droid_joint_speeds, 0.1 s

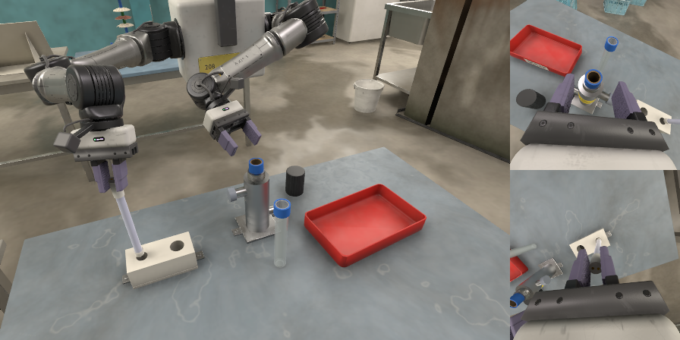R joints 87 51 -75 78 -108 87 41, 659 -407 278, 34 -10 -93, -27 -96 0, 19. L joints 105 -12 -114 84 53 -93 -60, 572 -118 250, 83 29 -48, 33 -94 0, 62. Torso joints 277. Camera 1186 -328 632, -76 29 -58, 37 93 -2

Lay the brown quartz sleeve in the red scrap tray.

[-0.01, 0.00, 0.00, 0.00, -0.01, -0.01, 0.01, 0.99, -0.03, 0.00, -0.04, -0.04, -0.07, 0.04, 0.02, 0.34, -0.001]
